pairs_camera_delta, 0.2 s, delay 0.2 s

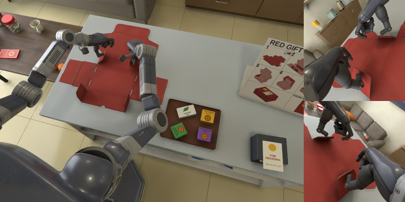R -104 -241 1087, -13 29 95, -38 -90 23, 31, tips 23 15 107, 16 78 108, 6 43 74, -10 40 66, -22 39 60. L -241 -272 1108, 24 38 89, -77 63 -6, 31, tips 22 -16 107, 16 -79 108, 7 -43 74, -10 -40 66, -21 -39 60. Base. Camera 952, -4 -39 -92

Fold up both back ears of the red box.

R: position x=-22 y=+11 z=+43 rotation rx=+2.0 ry=-6.2 rz=+5.3 grip=+2 thumb thumb_x=-4 thumb_y=-2 thumb_z=+0 middle middle_x=+0 middle_y=+0 middle_z=-1 ring ring_x=+0 ring_y=+1 ring_z=-1 little little_x=+0 little_y=+0 little_z=+0 | L: position x=+26 y=+22 z=+36 rotation rx=-2.5 ry=+6.3 rz=-5.3 grip=+2 thumb thumb_x=-4 thumb_y=+2 thumb_z=+1 index index_x=+0 index_y=+0 index_z=+0 middle middle_x=+0 middle_y=+0 middle_z=+0 ring ring_x=+0 ring_y=+0 ring_z=+0 little little_x=+0 little_y=+0 little_z=+0 | base forward=+0 left=+0 turn_left=+0.0
